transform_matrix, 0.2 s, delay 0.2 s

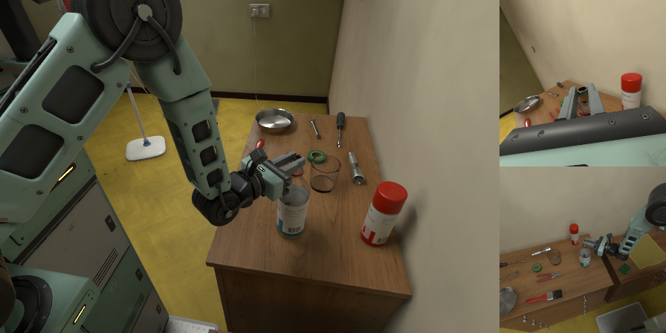R 606 317 274, 66 75 -4, 75 -66 0, 20. Camera 607 -199 679, -16 75 -64, 98 19 -3
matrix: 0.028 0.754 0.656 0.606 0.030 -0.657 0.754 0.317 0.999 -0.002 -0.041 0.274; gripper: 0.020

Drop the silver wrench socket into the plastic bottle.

matrix: 0.026 0.754 0.656 0.605 0.027 -0.657 0.754 0.318 0.999 -0.002 -0.037 0.269; gripper: 0.035
